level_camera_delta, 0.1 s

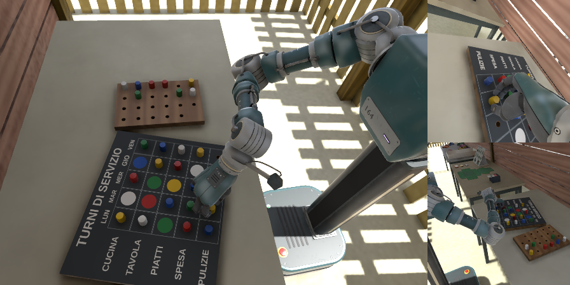R 42 663 258, 0 100 -1, -77 0 -64, 19, tips 15 30 124, 24 65 126, 6 63 125, -10 43 56, -22 42 51. Base. Camera 715, 6 82 57, 100 -7 0

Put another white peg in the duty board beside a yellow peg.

R498471509500501500514t500493500i500506500m500507500r500497505l500498504
